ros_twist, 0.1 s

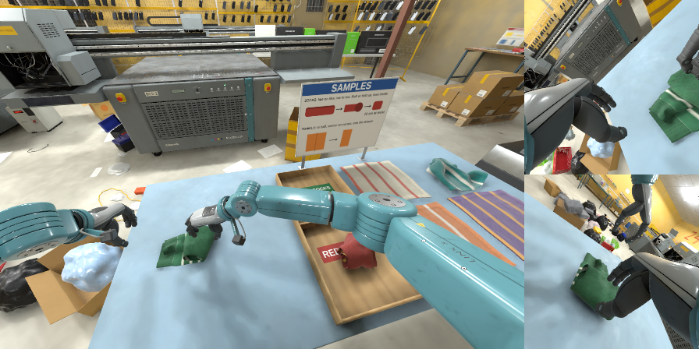R 423 175 886, 2 19 -98, 11 98 19, 49, tips 15 15 125, 21 78 126, 4 79 126. L 398 372 940, 0 0 -100, -98 -22 0, 45, tips 15 -17 124, 21 -76 125, 4 -77 125. Base. Head 0 42. Camera 147 0 1384, 74 0 -67, 0 -100 0

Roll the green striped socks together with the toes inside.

right_twist: {linear: {x: -0.003, y: 0.014, z: -0.079}, angular: {x: 0.00, y: 0.00, z: 0.00}}
right_gripper: {position: 0.049}
right_thumb: {thumb_x: 0.000, thumb_y: 0.000, thumb_z: 0.000}
right_index: {index_x: 0.000, index_y: 0.000, index_z: 0.000}
right_middle: {middle_x: 0.000, middle_y: 0.000, middle_z: 0.000}
left_twist: {linear: {x: 0.000, y: 0.000, z: 0.000}, angular: {x: 0.00, y: 0.00, z: 0.00}}
left_gripper: {position: 0.045}
left_thumb: {thumb_x: 0.000, thumb_y: 0.000, thumb_z: 0.000}
left_index: {index_x: 0.000, index_y: 0.000, index_z: 0.000}
left_middle: {middle_x: 0.000, middle_y: 0.000, middle_z: 0.000}
cmd_vel: {linear: {x: 0.000, y: 0.000}, angular: {z: 0.00}}
head: {pan: 0.00, tilt: 0.00}
